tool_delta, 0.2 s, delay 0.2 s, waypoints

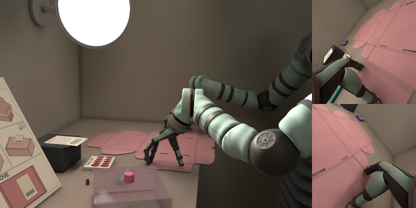R 102 323 1252, 9 100 0, -99 9 8, 81, tips 13 -10 103, 18 90 104, 3 89 105. L 35 323 859, 9 100 -4, 91 -10 -41, 81, tips 13 10 103, 18 -89 104, 3 -89 105. Base. Camera 1120, 0 17 98, 100 -3 0

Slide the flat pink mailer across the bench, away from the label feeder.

R533466504501501500500t500500500i500499500m500498500 L481544505499500500500t500500500i500501500m500500500 B500500500
